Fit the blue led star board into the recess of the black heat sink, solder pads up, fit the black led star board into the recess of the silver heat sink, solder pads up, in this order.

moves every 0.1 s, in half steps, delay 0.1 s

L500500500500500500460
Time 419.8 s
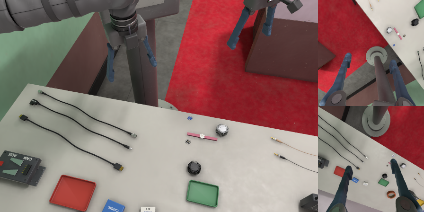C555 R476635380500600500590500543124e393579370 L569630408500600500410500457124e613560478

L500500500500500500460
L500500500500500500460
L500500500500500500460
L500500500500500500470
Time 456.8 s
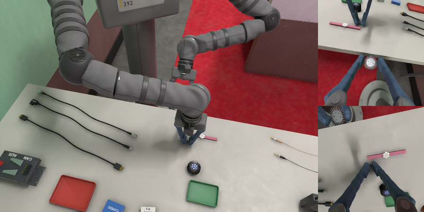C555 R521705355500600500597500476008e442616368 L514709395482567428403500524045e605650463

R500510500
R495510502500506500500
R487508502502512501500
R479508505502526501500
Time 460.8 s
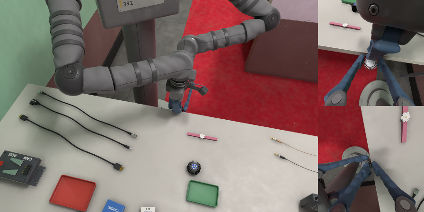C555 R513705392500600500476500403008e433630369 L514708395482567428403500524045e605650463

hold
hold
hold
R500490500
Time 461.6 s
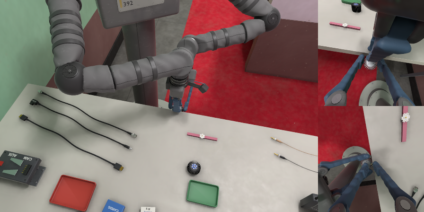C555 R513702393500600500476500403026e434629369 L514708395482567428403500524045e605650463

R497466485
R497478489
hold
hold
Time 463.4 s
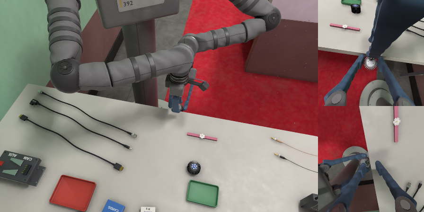C555 R513697390500600500476500403030e433625368 L514707395482567428403500525045e605649463

L500494500
L500494500
hold
L500494500
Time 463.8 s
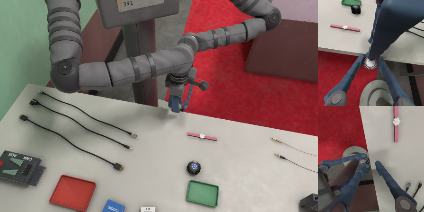C555 R513697390500600500476500403030e433625368 L514706395482567428403500525045e605649463

hold
hold
L500498500
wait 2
R501494503 L501492503500498500500
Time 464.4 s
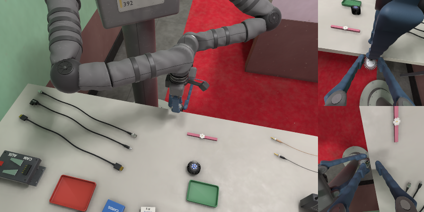C555 R513697390500600500476500403030e433625368 L514705395482567428403500525045e606649463

R502488505 L502486505
R502476505 L503476508
R502468505 L503468506
R500460504 L503460504
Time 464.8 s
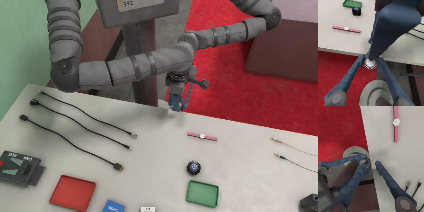C555 R513695391500600500476500403030e433624367 L514703396482567428403500524045e606649463

R501456503 L502456501e506484492
R504458497 L503458495e507482488
R506464489 L503464486e506480485
R513476475 L510474469e507478483
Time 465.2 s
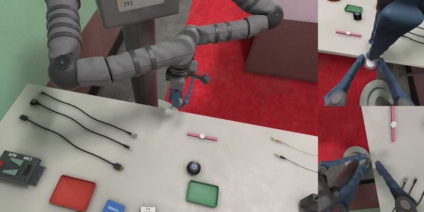C555 R513689391500600500476500403030e433621367 L514697396482567428403500524045e607647463

R520486458 L518486453e507474483
R530496443 L527494435e511468483
R538500432 L537500425499500502500e515462485
R551502434 L551500425e521456495
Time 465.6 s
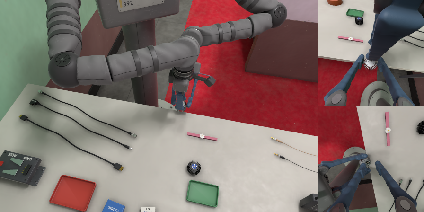C555 R516687385500600500476500403030e434618366 L517695389483567428403500524045e608643460

R562502438 L561500432e526452507
R574502449 L574500442e530452520
R582500455 L582500448e531452528
R587500460 L586500453e531454532
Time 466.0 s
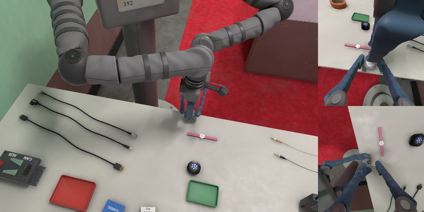C555 R525687376499600501476501403030e441617368 L526695379482567428403500524045e611636460

R588500463 L589500456e528456533
R589502463 L590500457e524458531
R588502465 L589500459e522460527
R583502467 L584500461e517464523
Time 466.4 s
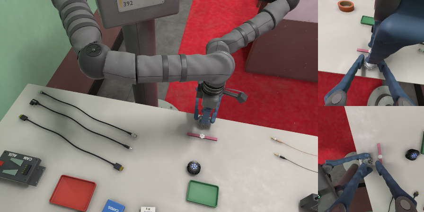C555 R539687370499600501476501403030e454616372 L539695372482567428403500524045e616629465

R577502470 L576500463e513470518
R565504475 L564502468e510478512
R555506482 L552504473e507484508
R541510486 L539510482e504492505
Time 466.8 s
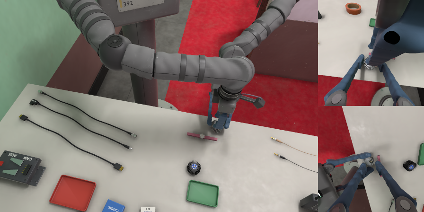C555 R550687365499600501476501403030e467615379 L550695366482567428403500524045e618624468

R528514490 L526514489e501498503
R514516494 L516516495498498499500e500504500
R506514497 L506514497e498506499
R503510499 Le498506499
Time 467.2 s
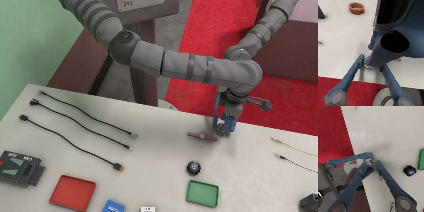C555 R554689364500600500476500403030e474615384 L555697364482567428403500524045e619623469

hold
hold
hold
R500512500500500500479 L500502500502500501500
R502522501 L500504500
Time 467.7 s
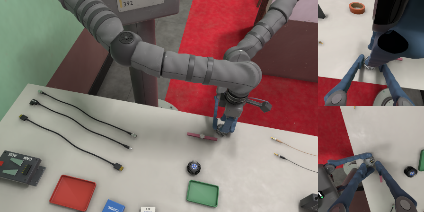C555 R555690364500600500476500403030e474616384 L555698364483566427403500523045e618624469

R502536501
R504542500
R503540499
R502532501
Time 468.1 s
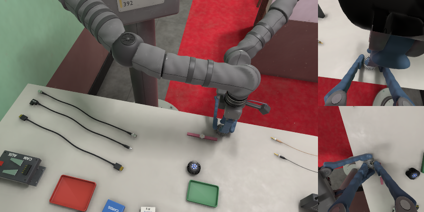C555 R555694364500600500476500403009e475618385 L555698364482567428403500524045e618624468

R502520501
hold
hold
R500502500
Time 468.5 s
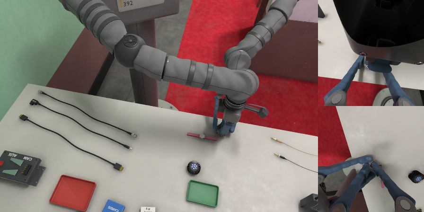C555 R555698364500600500476500403008e476620386 L555698364482567428403500523045e618624468

L500502500500502500500
hold
hold
hold
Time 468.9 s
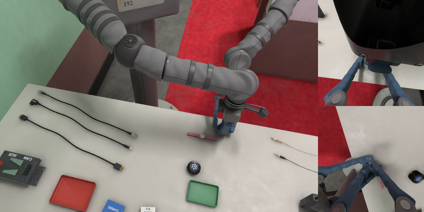C555 R555698364500600500476500403008e476620386 L555699364482567428403500524045e618624468

hold
R500502500 L502502501
R500504500
hold
R499506502
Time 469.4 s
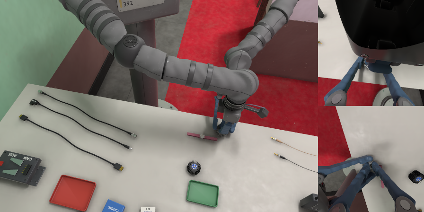C555 R555698364500600500476500403008e476620386 L555699364482567428403500524045e618624468

R498504504
R498504508
R498504508
hold
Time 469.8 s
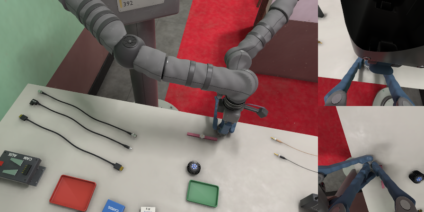C555 R555699364500600500476500403008e476621386 L555699364482567428403499524045e619624468

L500500500
hold
R499504502
hold
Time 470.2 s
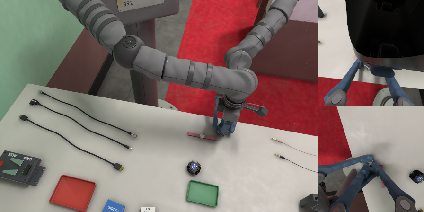C555 R555699365500600500476500403008e475621386 L555699364482567428403499524045e619624469

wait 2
R500504504
R500504509
R500504513
R501506514
R501506514
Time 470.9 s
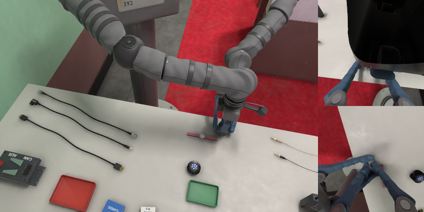C555 R555699365500600500476500403008e475621386 L555699364482567428403499524045e619624469

R501504514
hold
R498504508
hold
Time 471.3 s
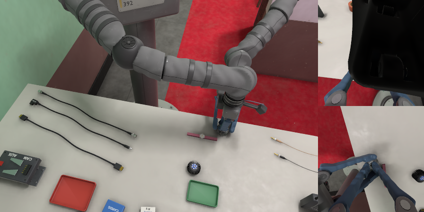C555 R555699368500600500476500403008e475621385 L555699364482567428403499524045e619624469

hold
hold
hold
R500490500
R498478499500500500522
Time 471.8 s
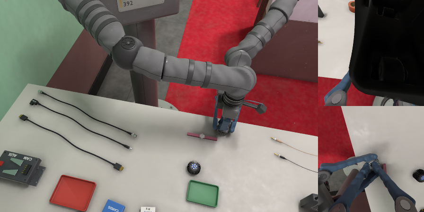C555 R555699368500600500476500403008e474621385 L555699364482567428403499524045e619624469

R499466493
R498458487
R498460483
R497466485
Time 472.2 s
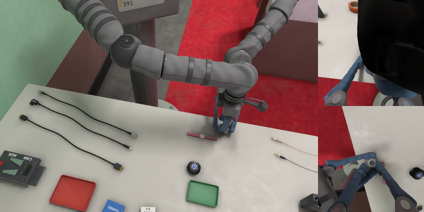C555 R555694367500600500476500403030e474619384 L555699364482567428403500524045e619624469

R498478487
hold
hold
hold
